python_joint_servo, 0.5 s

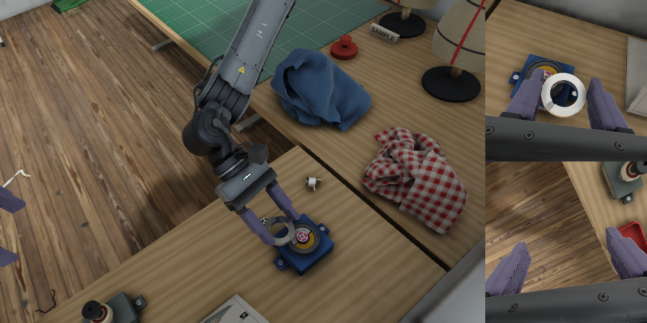R joints 80 13 -101 71 -63 2 -141, 535 -8 955, -1 23 -97, 95 31 7, 94. L joints 21 51 -67 92 33 -67 -101, 512 429 870, 59 55 -59, 68 -73 0, 54. Torso joints 538. Base. Camera 772 414 1408, -60 -7 -79, 1 100 -10
right.servo_j([1.392, 0.223, -1.762, 1.237, -1.103, 0.040, -2.456])
right.gripper.move(0.094)
left.servo_j([0.365, 0.887, -1.167, 1.601, 0.575, -1.167, -1.765])
left.gripper.move(0.054)
torso.move(0.538)
base.move(0.000, 0.000, 0.000)

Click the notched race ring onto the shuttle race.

left.servo_j([0.428, 0.749, -1.119, 1.417, 0.641, -1.409, -1.694])
left.gripper.move(0.043)
